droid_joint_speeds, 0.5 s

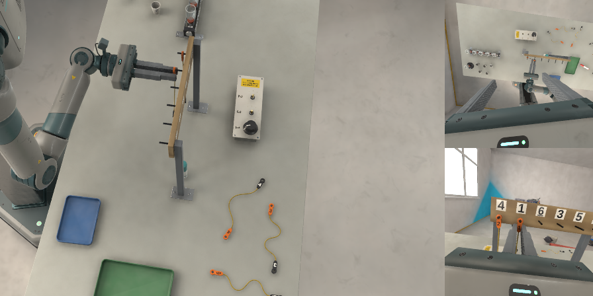R joints 0 11 -57 121 -79 -77 -112, 505 -81 312, 96 -27 0, -27 -96 0, 11. L joints 139 16 -105 84 -44 97 -116, 521 44 764, 0 0 -100, 0 -100 0, 128. Torso joints 930. Base. Camera 464 -933 1652, 10 41 -91, 99 -14 5

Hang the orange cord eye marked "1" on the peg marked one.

[0.03, 0.00, 0.03, -0.03, 0.04, 0.02, 0.01, 1.00, 0.00, 0.00, 0.00, 0.00, 0.00, 0.00, 0.00, 0.00, 0.000, 0.000, 0.000, 0.000]
